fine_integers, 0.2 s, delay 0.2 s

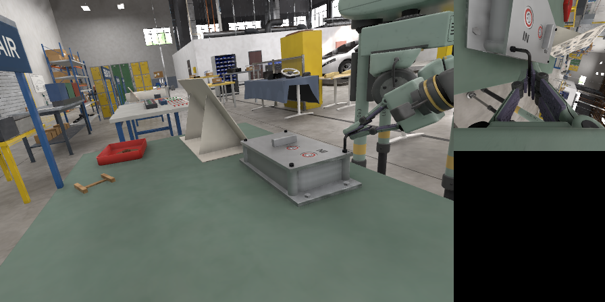R 500 9 973, -4 -86 -51, 0 -51 86, 4. Base. Camera 1071 246 1139, -60 -74 -30, -75 65 -12
50031,934,97287,21035,-247,-441,399,0,0,0

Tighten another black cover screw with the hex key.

50057,1234,97273,21043,-444,-553,1,-6,2,0
